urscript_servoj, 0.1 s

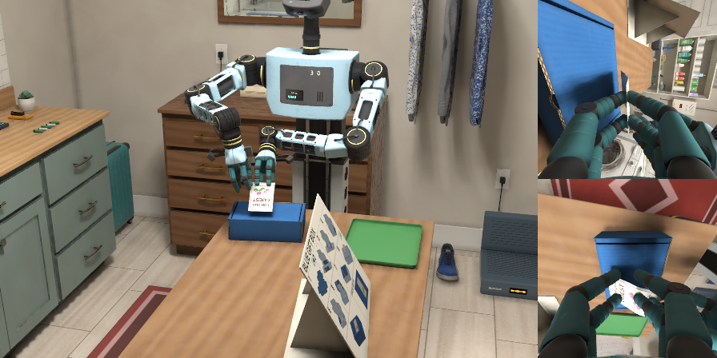R joints 77 24 -76 70 86 -87 -148, 555 -83 1024, -5 21 -98, -98 -21 0, 16, tips 19 -16 131, 19 16 131, -19 16 131, -19 -15 131. L joints 50 4 -88 96 -15 -104 -90, 497 -37 1011, 88 20 -42, 42 4 90, 0, tips 19 4 130, 19 -5 130, -19 -3 130, -19 6 129. Torso joints 788. Base. Camera 2497 658 1842, -88 -30 -36, -32 95 -1
servoj([1.3418, 0.4116, -1.3305, 1.2217, 1.5027, -1.5225, -2.5781]) # right
rq_move(219) # right
set_thumb([0.019, -0.016, 0.131]) # right
set_index([0.019, 0.016, 0.131]) # right
set_middle([-0.019, 0.016, 0.131]) # right
set_ring([-0.019, -0.015, 0.131]) # right
servoj([0.8761, 0.0629, -1.5388, 1.6817, -0.2583, -1.8068, -1.5759]) # left
rq_move(255) # left
set_thumb([0.019, 0.004, 0.130]) # left
set_index([0.019, -0.005, 0.130]) # left
set_middle([-0.019, -0.003, 0.130]) # left
set_ring([-0.019, 0.006, 0.129]) # left
set_torso([0.788])
set_base([0.000, 0.000, 0.0000])

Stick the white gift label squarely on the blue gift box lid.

servoj([1.3420, 0.4107, -1.3304, 1.2209, 1.5026, -1.5224, -2.5781]) # right
rq_move(218) # right
set_index([0.019, 0.015, 0.131]) # right
set_ring([-0.019, -0.016, 0.131]) # right
servoj([0.8752, 0.0607, -1.5393, 1.6720, -0.2587, -1.7995, -1.5731]) # left
set_thumb([0.019, -0.025, 0.110]) # left
set_index([0.018, 0.038, 0.088]) # left
set_middle([-0.020, 0.038, 0.088]) # left
set_ring([-0.020, -0.032, 0.098]) # left
set_base([0.000, 0.000, -0.0001])
